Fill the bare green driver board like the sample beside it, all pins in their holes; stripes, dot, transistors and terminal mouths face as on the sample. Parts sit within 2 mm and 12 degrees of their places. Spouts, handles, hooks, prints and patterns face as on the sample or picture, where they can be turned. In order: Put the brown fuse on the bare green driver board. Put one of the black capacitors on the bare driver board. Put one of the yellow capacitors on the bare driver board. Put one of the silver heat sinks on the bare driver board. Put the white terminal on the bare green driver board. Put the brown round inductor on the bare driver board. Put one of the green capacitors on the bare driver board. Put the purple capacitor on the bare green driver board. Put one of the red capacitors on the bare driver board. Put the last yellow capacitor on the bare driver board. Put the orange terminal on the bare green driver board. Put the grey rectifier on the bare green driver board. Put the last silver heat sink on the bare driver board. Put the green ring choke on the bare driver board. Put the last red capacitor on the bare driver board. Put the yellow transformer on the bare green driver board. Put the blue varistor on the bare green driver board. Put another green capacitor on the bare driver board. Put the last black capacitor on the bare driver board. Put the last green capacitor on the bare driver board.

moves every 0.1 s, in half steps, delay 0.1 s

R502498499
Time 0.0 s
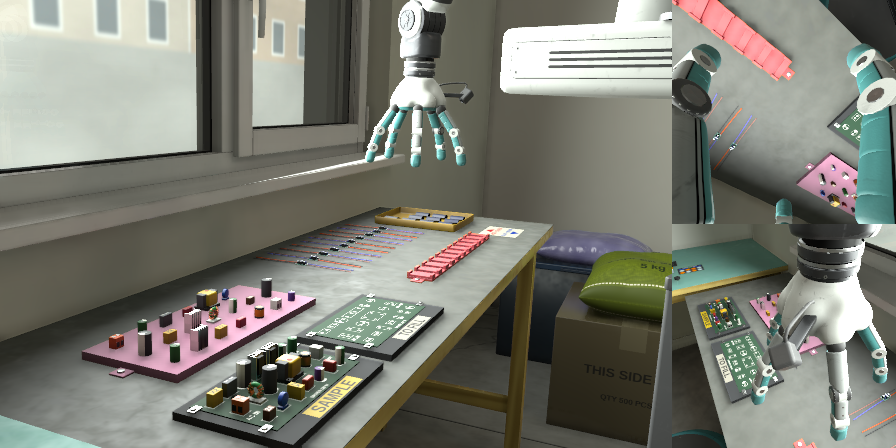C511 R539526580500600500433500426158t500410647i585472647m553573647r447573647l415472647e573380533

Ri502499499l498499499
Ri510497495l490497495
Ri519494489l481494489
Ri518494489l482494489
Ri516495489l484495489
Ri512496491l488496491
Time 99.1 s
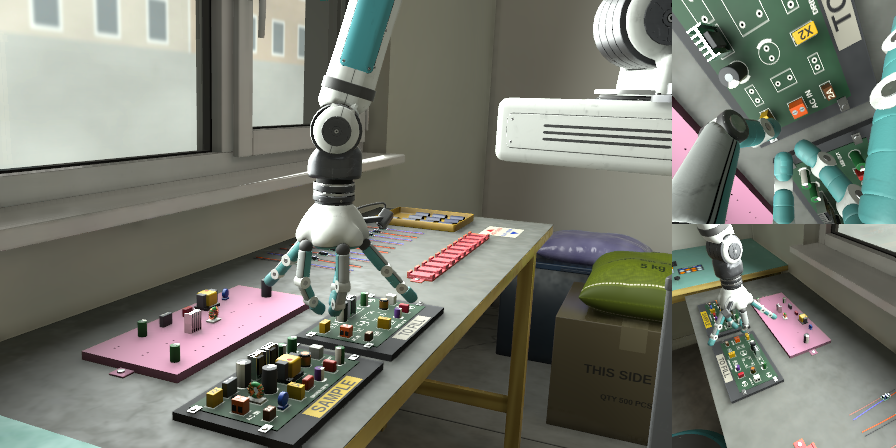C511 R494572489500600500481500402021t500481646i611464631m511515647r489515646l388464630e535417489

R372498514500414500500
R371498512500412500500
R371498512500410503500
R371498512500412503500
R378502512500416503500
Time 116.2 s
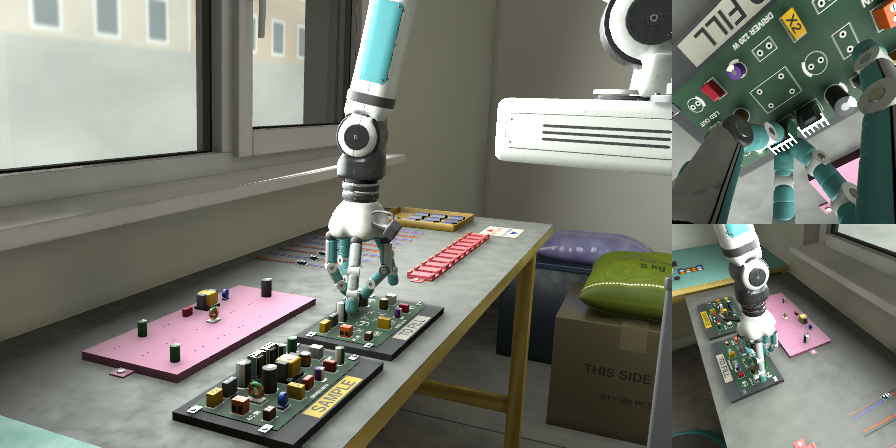C511 R510577520500600500410500543010t500486646i589471645m508510646r493510646l411471645e539417511

R500504497
R502506499
hold
R503500500
hold
hold
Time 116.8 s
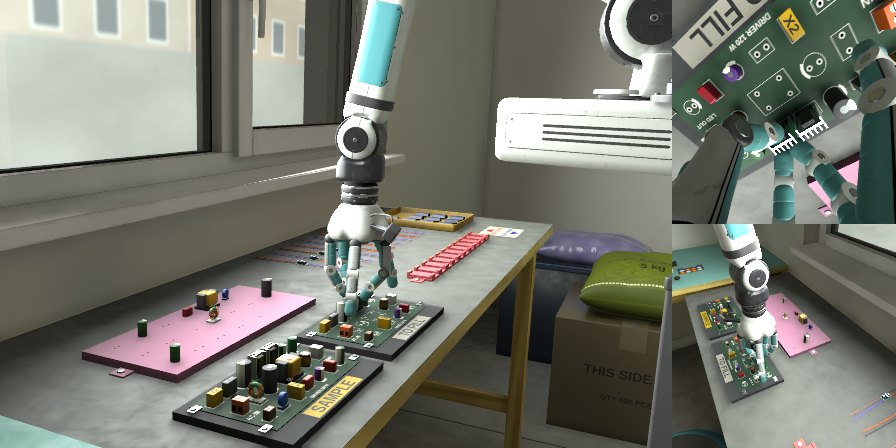C511 R510578520500600500410500543010t500486646i589471645m508510646r492510646l411471645e538417511

Rt500506497m498495497r501495497
Rt500501500m500499500r500499500
Rt500499500m500501500r500501500
Rm501501500r499501500
Rt500499500
Rt500499500m501501500r499501500
Rt500498500m502502500r498502500
Rt500498499
Ri503499499l497499499
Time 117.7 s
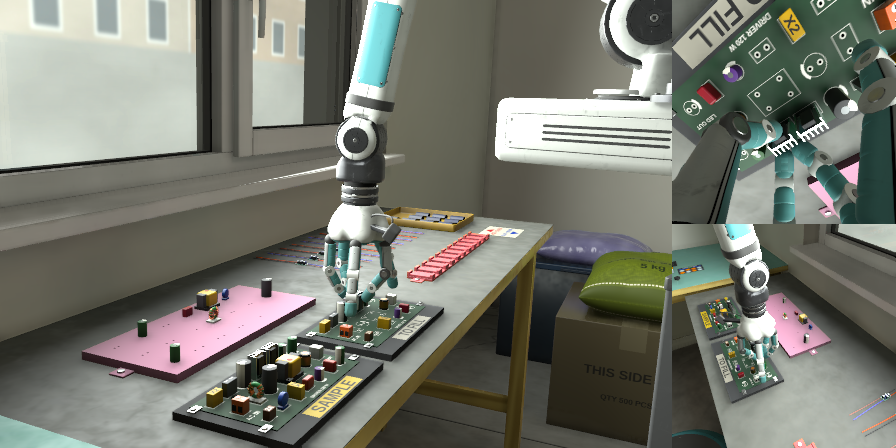C511 R510578520500600500410500543017t500483646i589471645m510513646r491513646l411471645e538418511

Rt500499500i513496492m501501500r499501500l487496492
R503494500t500500501i513496492m501501500l484495490
R503490500t500500501i513496492r499501501l484495489
R500484500i512496491l488496491
R496478498i510497492l492497493
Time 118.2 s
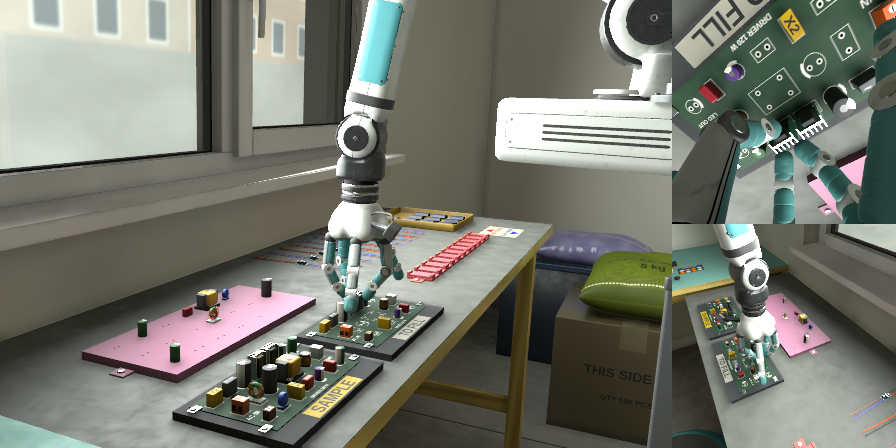C511 R510576520500600500410500543020t500482647i607465635m511514646r490514647l392465634e539416511

R478476491i505498496
R451480482
R418488472i503499497l498500499
R392494464l499500499
R379496459
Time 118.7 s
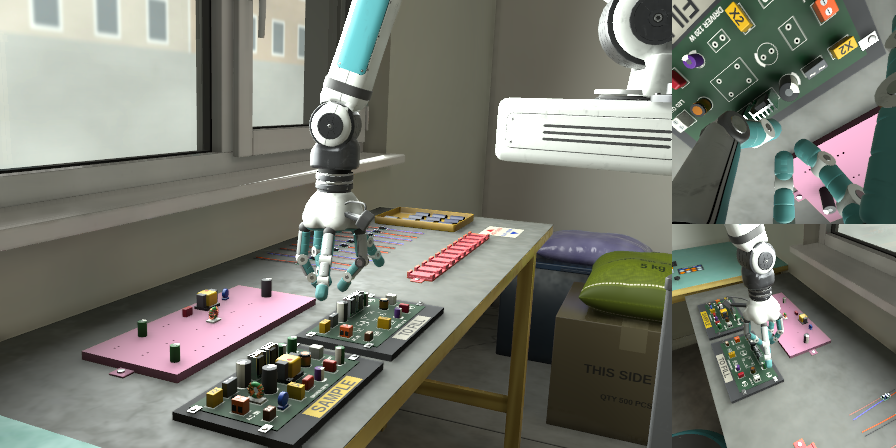C511 R493572514500600500410500543020t500482647i612464630m511514646r489515647l387463629e536418505

R373498456
R375500457
R376502459
R395506464
R424508472
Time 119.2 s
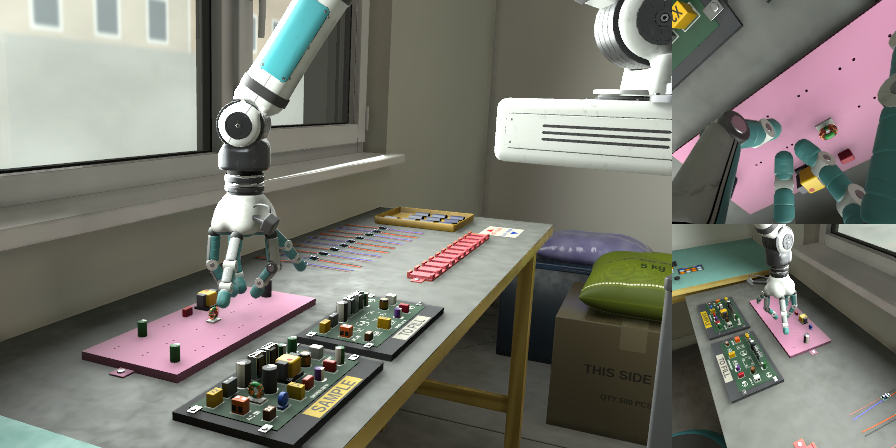C511 R460573503501600500410501543020t500482647i613463629m511514646r489515647l387464629e526432497

R455508484
R481506495
R497504500
hold
hold
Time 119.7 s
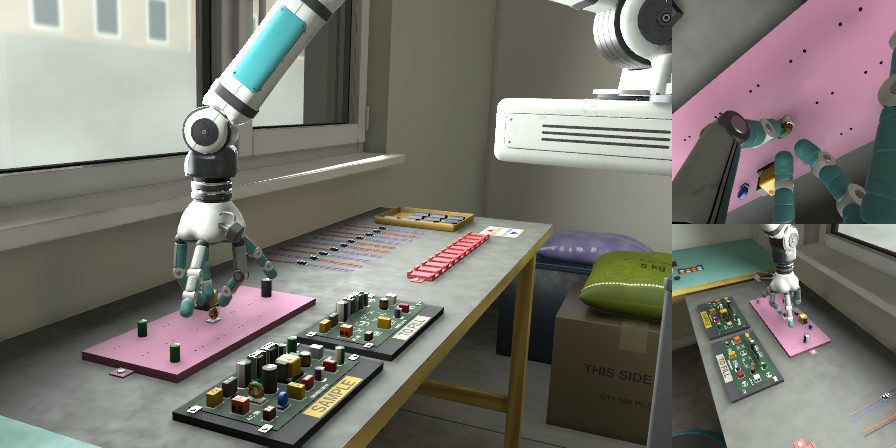C511 R454575501500600500410500543020t500482647i613463629m511514646r489515647l387464629e523438496

R503510500
R503520500
R504524502
R501518502
R501510502
